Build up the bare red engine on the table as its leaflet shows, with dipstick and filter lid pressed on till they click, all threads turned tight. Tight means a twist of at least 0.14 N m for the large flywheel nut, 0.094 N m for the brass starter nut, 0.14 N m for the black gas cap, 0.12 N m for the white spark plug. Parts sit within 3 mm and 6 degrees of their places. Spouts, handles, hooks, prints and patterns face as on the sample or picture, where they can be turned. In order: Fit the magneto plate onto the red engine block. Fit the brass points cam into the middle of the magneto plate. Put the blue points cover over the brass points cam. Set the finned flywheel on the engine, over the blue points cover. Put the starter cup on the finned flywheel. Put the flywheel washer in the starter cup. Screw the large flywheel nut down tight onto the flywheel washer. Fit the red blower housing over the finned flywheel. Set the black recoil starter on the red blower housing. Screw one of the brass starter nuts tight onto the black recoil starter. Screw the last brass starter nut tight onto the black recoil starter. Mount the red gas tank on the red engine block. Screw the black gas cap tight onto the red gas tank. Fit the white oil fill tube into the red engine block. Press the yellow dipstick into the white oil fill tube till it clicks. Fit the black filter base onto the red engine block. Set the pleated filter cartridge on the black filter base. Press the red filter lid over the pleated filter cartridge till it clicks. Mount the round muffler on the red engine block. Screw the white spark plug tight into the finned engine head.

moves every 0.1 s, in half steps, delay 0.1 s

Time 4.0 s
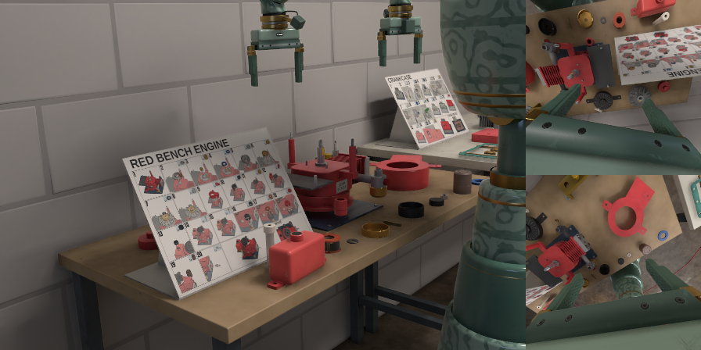C514 R593530681499600500590501543110e665483691 L503534616499600500410499457110e512466545

hold
R513506506500504500500 L500502512
R533516520500512500500 L501506530
R555530537500522500500 L499510554
R574540551500530500500 L499514577
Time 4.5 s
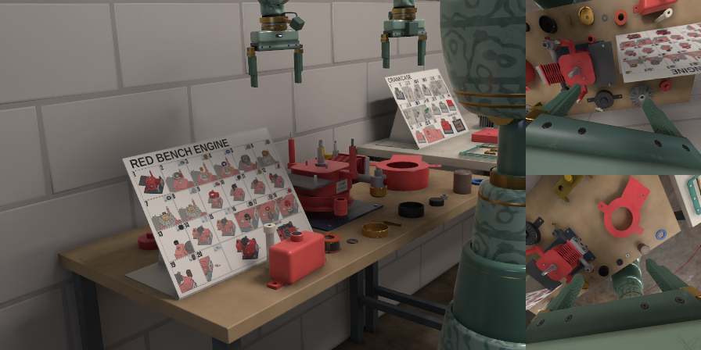C514 R597533684499600500593501537110e668484692 L502535620499600500410499457110e512472547

R588546559500534500500e590528512 L499518593
R594548561500536500500e594530505 L502518601
R594550561500536500500 L501518597
R594550561500536500500 L501516588
